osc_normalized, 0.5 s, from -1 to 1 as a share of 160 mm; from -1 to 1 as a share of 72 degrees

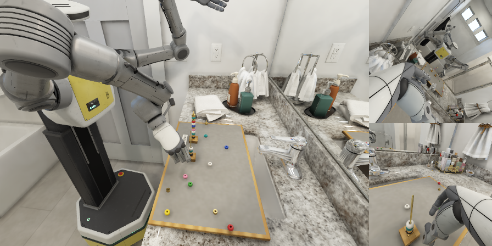R 591 -166 62, 30 22 -93, 65 -76 3, 9, tips 17 33 122, 18 69 124, 7 47 80, -11 43 71. L 609 230 551, 50 -85 -19, -77 -53 35, 104, tips 9 10 133, 25 -112 135, 7 -113 135, -11 -113 131. Base. Camera 716 -609 512, -23 80 -55, 97 26 -2

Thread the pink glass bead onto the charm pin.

[-0.010, -0.204, -0.067, 0.010, -0.026, -0.377, 0.82, 0.000, 0.000, 0.000, 0.000, 0.000, 0.000, 0.000, 0.000, 0.000, 0.000, 0.000, 0.000, 0.000, 0.000, 0.000, 0.000, 0.000, 0.000, -1.00, 0.000, 0.000, 0.000, 0.000, 0.000, 0.000, 0.000, 0.000, 0.000, 0.000, 0.000, 0.000, 0.000, 0.000, 0.000]
